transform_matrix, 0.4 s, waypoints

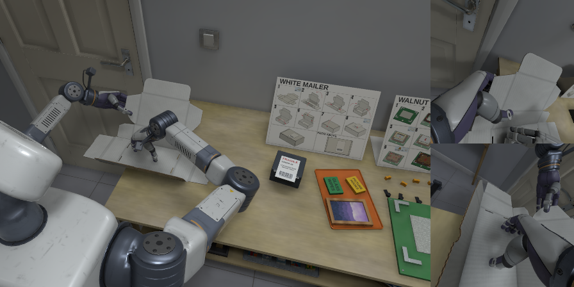R 562 49 16, 1 0 -100, 35 94 1, 77, tips 15 0 124, 21 93 126, 4 93 125, -12 95 121, -28 96 107. L 698 145 96, -8 -89 -45, -94 -9 34, 55, tips 15 -11 124, 21 -80 125, 4 -83 125, -13 -83 122, -28 -85 109. Base. Camera -140 -375 894, 67 15 -72, 24 -97 2
right matrix: -0.937 0.348 0.014 0.562 0.348 0.937 0.001 0.049 -0.013 0.005 -1.000 0.016; gripper: 0.077; thumb: 0.015 0.000 0.124; index: 0.021 0.093 0.126; middle: 0.004 0.093 0.125; ring: -0.012 0.095 0.121; little: -0.028 0.096 0.107
left matrix: 0.344 -0.935 -0.083 0.698 -0.447 -0.086 -0.890 0.145 0.826 0.343 -0.448 0.096; gripper: 0.055; thumb: 0.015 -0.011 0.124; index: 0.021 -0.080 0.125; middle: 0.004 -0.083 0.125; ring: -0.013 -0.083 0.122; little: -0.028 -0.085 0.109
base: 0.000 0.000 0.000

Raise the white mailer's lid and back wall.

right matrix: -0.938 0.345 0.007 0.561 0.345 0.938 -0.004 0.047 -0.007 -0.001 -1.000 0.003; gripper: 0.079; thumb: 0.015 0.000 0.125; index: 0.021 0.094 0.126
left matrix: 0.388 -0.919 -0.063 0.707 -0.425 -0.117 -0.898 0.145 0.818 0.375 -0.436 0.087; gripper: 0.056; index: 0.021 -0.082 0.125
